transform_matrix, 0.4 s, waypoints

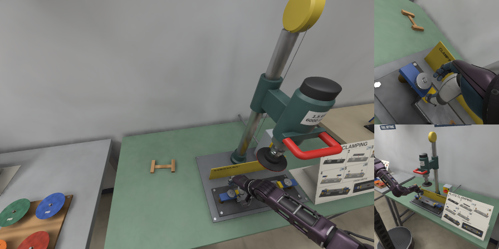R 413 -259 81, 0 0 -100, 94 34 0, 42, tips 13 12 104, 20 67 105, 5 66 105, -8 33 56, -18 33 50. Base. Camera 134 -12 789, 72 -5 -69, -8 -100 0
matrix: -0.345 0.939 -0.002 0.413 0.939 0.345 0.001 -0.259 0.001 -0.002 -1.000 0.081; gripper: 0.042; thumb: 0.013 0.012 0.104; index: 0.020 0.067 0.105; middle: 0.005 0.066 0.105; ring: -0.008 0.033 0.056; little: -0.018 0.033 0.050
base: 0.000 0.000 0.000

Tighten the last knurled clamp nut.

matrix: -0.342 0.940 0.000 0.373 0.940 0.342 -0.003 -0.217 -0.003 -0.002 -1.000 0.082; gripper: 0.040; thumb: 0.015 0.014 0.104; index: 0.020 0.066 0.105; middle: 0.006 0.065 0.105; little: -0.017 0.033 0.050
